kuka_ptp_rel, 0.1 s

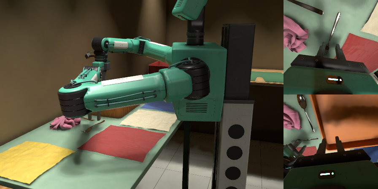R joints 99 49 -88 114 -81 96 -101, 520 -211 170, 0 1 -100, -24 -97 -1, 32. L joints 83 19 -86 105 83 -93 -12, 509 -4 53, 0 0 -100, -99 13 0, 34. Torso joints 531. Base. Camera 139 1194 489, 12 -96 -26, -99 -12 -1

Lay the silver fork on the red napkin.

R: PTP_REL {A1 0.05, A2 -0.17, A3 -0.24, A4 -0.20, A5 -0.32, A6 0.23, A7 0.33}
L: PTP_REL {A1 -0.27, A2 -0.83, A3 0.10, A4 -0.83, A5 -0.14, A6 -0.30, A7 -2.24}
